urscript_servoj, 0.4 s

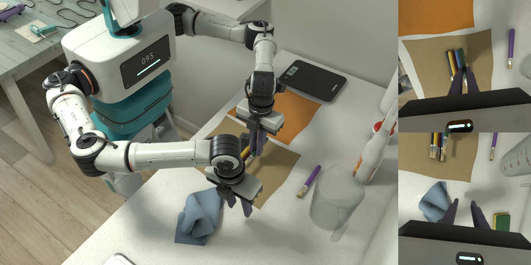R joints 98 25 -87 59 -81 90 -57, 612 -155 1002, 8 18 -98, 100 2 9, 39. L joints 93 15 -81 75 -92 99 -28, 526 55 974, 3 0 -100, 100 4 3, 12. Torso joints 339. Base. Camera 864 -595 1837, -44 51 -74, 77 64 -3
servoj([1.7140, 0.4356, -1.5162, 1.0363, -1.4178, 1.5633, -0.9862]) # right
rq_move(177) # right
servoj([1.6154, 0.2599, -1.4105, 1.3035, -1.5973, 1.7316, -0.4922]) # left
rq_move(231) # left
set_torso([0.339])
set_base([0.000, 0.000, 0.0000])

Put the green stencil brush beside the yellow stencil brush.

servoj([1.7144, 0.4358, -1.5165, 1.0373, -1.4184, 1.5630, -0.9854]) # right
servoj([1.5847, 0.2740, -1.4163, 1.3865, -1.5909, 1.7222, -0.4174]) # left
rq_move(255) # left
set_base([0.000, 0.000, 0.0002])
